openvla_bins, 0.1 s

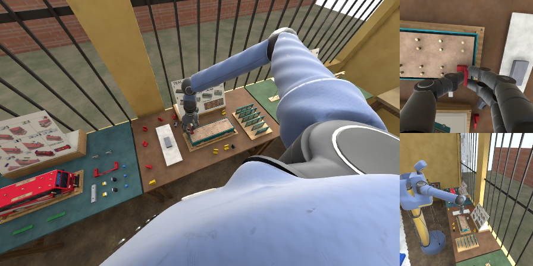R -70 -24 976, -5 56 83, -92 30 -26, 2, tips 0 -14 176, 15 11 177, -15 11 177. Base. Head -27 57. Camera 919, 0 -55 -84

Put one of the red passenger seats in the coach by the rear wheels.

128 128 128 128 128 128 4 128 126 129 128 130 129 128 130 129 128 128 128 128 128
